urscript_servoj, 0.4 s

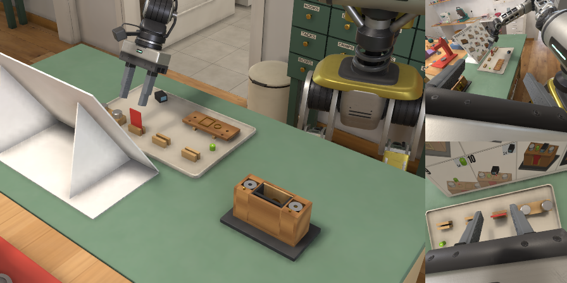R joints 41 102 -56 113 -106 50 41, 398 -502 104, 47 -15 -87, -31 -95 0, 51. L joints 39 32 12 141 -66 87 -23, 268 106 363, 9 -96 -26, -92 1 -38, 110. Torso joints 428. Base. Camera 1365 30 734, -78 -27 -57, -33 94 0
servoj([0.7241, 1.7839, -0.9727, 1.9778, -1.8521, 0.8739, 0.7161]) # right
rq_move(138) # right
servoj([0.6822, 0.5596, 0.2019, 2.4535, -1.1589, 1.5208, -0.4065]) # left
rq_move(0) # left
set_torso([0.428])
set_base([0.000, 0.000, 0.0000])

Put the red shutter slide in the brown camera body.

servoj([0.7054, 1.7688, -0.9977, 1.9703, -1.8892, 0.8402, 0.7397]) # right
set_base([0.000, 0.000, -0.0001])
